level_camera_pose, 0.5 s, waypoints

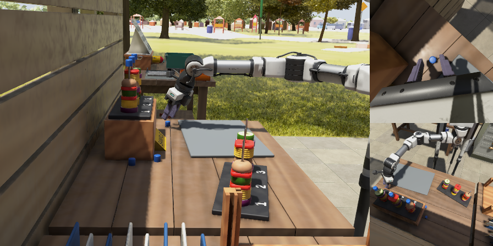R -49 359 1437, -40 88 24, 52 0 85, 40. Base. Camera 403, 1 26 97, 100 -3 0
R488590609460588524552500585040 B500500500

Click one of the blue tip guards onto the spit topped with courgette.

R488596610
